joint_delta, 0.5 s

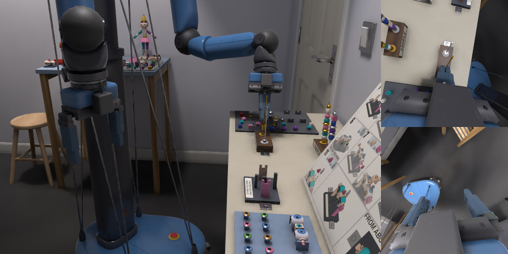R joints 34 1 113 0 -114 -34, 373 -410 132, 0 0 -100, 0 -100 0, 94. L joints -5 0 100 22 -84 -54, 490 95 80, 24 -40 -89, -86 -51 0, 1. Torso joints 806. Base. Camera 887 -777 403, -57 74 -36, 80 61 -1

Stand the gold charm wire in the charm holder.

L503498481506520489499 B500500500
